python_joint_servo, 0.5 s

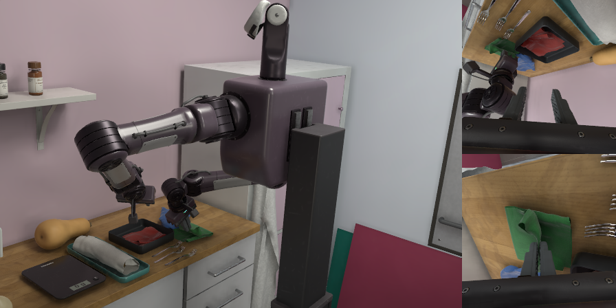R joints 22 10 -51 77 -22 -101 66, 453 -100 924, 13 -50 -85, 3 86 -50, 3. L joints 67 84 -109 128 -2 -6 60, 420 156 1100, 53 -62 -58, 77 64 1, 39. Torso joints 940. Base. Camera -739 1156 1708, 60 -75 -27, -77 -64 6
right.servo_j([0.377, 0.169, -0.898, 1.345, -0.377, -1.765, 1.160])
right.gripper.move(0.003)
left.servo_j([1.163, 1.460, -1.908, 2.241, -0.043, -0.098, 1.049])
left.gripper.move(0.039)
torso.move(0.940)
base.move(0.000, 0.000, 0.000)

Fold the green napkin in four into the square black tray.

right.servo_j([0.411, 0.140, -0.957, 1.268, -0.362, -1.751, 1.181])
right.gripper.move(0.004)
base.move(0.000, 0.000, 0.001)
